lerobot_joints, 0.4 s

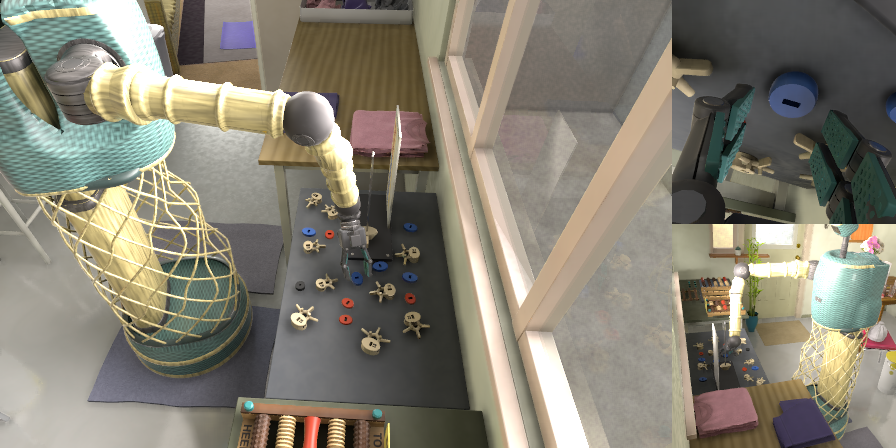R joints 92 23 25 89 74 63 -15, 697 -388 41, 3 -64 -76, 100 5 0, 58. Torso joints 818. Base. Camera 462 -1223 1171, 13 68 -72, 98 -19 0
{"j1.pos": 92.0, "j2.pos": 22.6, "j3.pos": 24.8, "j4.pos": 89.0, "j5.pos": 74.3, "j6.pos": 63.3, "j7.pos": -14.9, "grip.pos": 52, "t1.pos": 818.1, "forward.pos": 0.0, "left.pos": 0.0, "turn_left.pos": 0.0}

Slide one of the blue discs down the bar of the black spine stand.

{"j1.pos": 91.1, "j2.pos": 22.9, "j3.pos": 24.7, "j4.pos": 88.1, "j5.pos": 73.6, "j6.pos": 62.7, "j7.pos": -15.0, "grip.pos": 52, "t1.pos": 818.6, "forward.pos": 0.0, "left.pos": 0.0, "turn_left.pos": 0.0}
